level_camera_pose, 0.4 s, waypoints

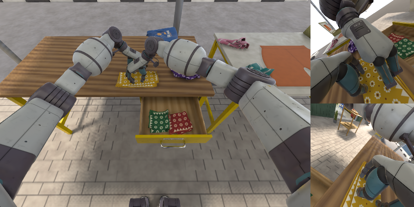R -115 568 565, 0 100 2, -100 0 -7, 36, tips 22 30 153, 30 86 155, 6 86 155. L -119 568 654, 0 100 -3, -100 0 -6, 37, tips 21 -30 154, 30 -86 155, 6 -87 155. Base. Head 0 56. Camera 1407, 0 83 56, 100 0 0
R471642391500600502400500493036t500500500i500500500m500500500 L470642413500600497400500494037t500500500i500500500m500500500 B500500500 E500500

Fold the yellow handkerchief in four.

R471645392500600503400500493036t500501500 L470645413500600497400500494036
